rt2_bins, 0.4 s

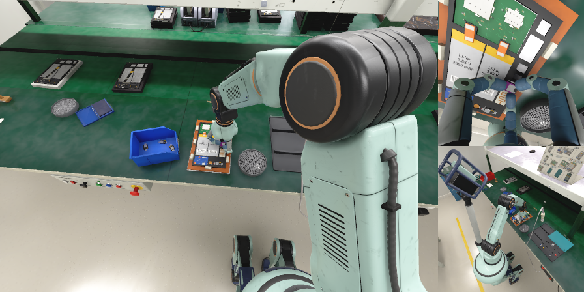R 438 232 26, 0 1 -100, -7 -100 -1, 17, tips 0 -17 132, 15 8 132, -15 8 132. Base. Head 5 58. Camera 50 216 636, 53 5 -85, 9 -100 0

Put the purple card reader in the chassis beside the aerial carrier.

0 128 128 126 128 128 128 251 128 128 128 128 128 128 128 128 128 128 128 128 128 128
